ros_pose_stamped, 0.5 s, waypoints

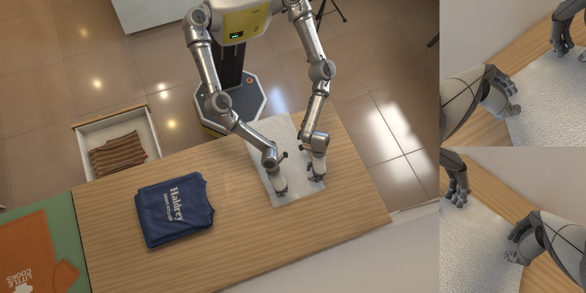R 852 -60 840, -2 9 -100, 100 9 -1, 28, tips 15 29 134, 25 72 136, 7 74 136, -11 73 131. L 843 114 838, -2 -8 -100, -100 9 1, 29, tips 15 -29 134, 25 -73 135, 7 -74 137, -12 -73 131. Base. Camera 1081 -469 2459, -31 11 -94, 33 94 0
right_pose: {position: {x: 0.8520, y: -0.0605, z: 0.8405}, orientation: {x: -0.674, y: -0.738, z: -0.026, w: 0.036}}
right_gripper: {position: 0.0281}
right_thumb: {thumb_x: 0.0150, thumb_y: 0.0288, thumb_z: 0.1340}
right_index: {index_x: 0.0252, index_y: 0.0723, index_z: 0.1357}
right_middle: {middle_x: 0.0067, middle_y: 0.0738, middle_z: 0.1360}
right_ring: {ring_x: -0.0111, ring_y: 0.0733, ring_z: 0.1313}
left_pose: {position: {x: 0.8432, y: 0.1143, z: 0.8378}, orientation: {x: 0.676, y: -0.736, z: 0.025, w: 0.035}}
left_gripper: {position: 0.0289}
left_thumb: {thumb_x: 0.0150, thumb_y: -0.0286, thumb_z: 0.1338}
left_index: {index_x: 0.0247, index_y: -0.0730, index_z: 0.1353}
left_middle: {middle_x: 0.0066, middle_y: -0.0745, middle_z: 0.1365}
left_ring: {ring_x: -0.0116, ring_y: -0.0730, ring_z: 0.1314}
base: {forward: 0.0000, left: 0.0000, turn_left: 0.000}

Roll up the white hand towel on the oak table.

right_pose: {position: {x: 0.6627, y: -0.0578, z: 0.8549}, orientation: {x: -0.672, y: -0.738, z: -0.057, w: 0.005}}
right_gripper: {position: 0.0379}
right_thumb: {thumb_x: 0.0140, thumb_y: 0.0237, thumb_z: 0.1340}
right_index: {index_x: 0.0252, index_y: 0.0774, index_z: 0.1356}
right_middle: {middle_x: 0.0067, middle_y: 0.0778, middle_z: 0.1350}
right_ring: {ring_x: -0.0111, ring_y: 0.0783, ring_z: 0.1313}
left_pose: {position: {x: 0.6575, y: 0.1105, z: 0.8528}, orientation: {x: 0.675, y: -0.736, z: 0.055, w: 0.006}}
left_gripper: {position: 0.0385}
left_thumb: {thumb_x: 0.0140, thumb_y: -0.0237, thumb_z: 0.1338}
left_index: {index_x: 0.0247, index_y: -0.0783, index_z: 0.1353}
left_middle: {middle_x: 0.0066, middle_y: -0.0785, middle_z: 0.1356}
left_ring: {ring_x: -0.0116, ring_y: -0.0789, ring_z: 0.1314}
base: {forward: 0.0000, left: -0.0002, turn_left: 0.000}
